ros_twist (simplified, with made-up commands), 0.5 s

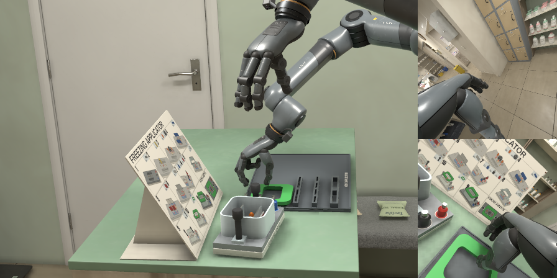R 600 -275 62, 0 0 -100, 98 -18 0, 42, tips 17 17 123, 26 76 125, 6 76 124, -13 40 66. L 602 337 462, 0 0 -100, -71 -70 0, 96, tips 17 13 122, 29 -106 123, 6 -107 125, -18 -107 121. Camera 682 1517 748, 2 -96 -29, -100 0 -7

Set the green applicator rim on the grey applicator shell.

right_twist: {linear: {x: 0.000, y: 0.000, z: -0.015}, angular: {x: 0.00, y: 0.00, z: 0.00}}
right_gripper: {position: 0.042}
right_thumb: {thumb_x: 0.000, thumb_y: 0.000, thumb_z: 0.000}
right_index: {index_x: 0.000, index_y: 0.000, index_z: 0.000}
right_middle: {middle_x: 0.000, middle_y: 0.000, middle_z: 0.000}
right_ring: {ring_x: 0.000, ring_y: 0.000, ring_z: 0.000}
left_twist: {linear: {x: 0.000, y: 0.000, z: 0.000}, angular: {x: 0.00, y: 0.00, z: 0.00}}
left_gripper: {position: 0.096}
left_thumb: {thumb_x: 0.000, thumb_y: 0.000, thumb_z: 0.000}
left_index: {index_x: 0.000, index_y: 0.000, index_z: 0.000}
left_middle: {middle_x: 0.000, middle_y: 0.000, middle_z: 0.000}
left_ring: {ring_x: 0.000, ring_y: 0.000, ring_z: 0.000}
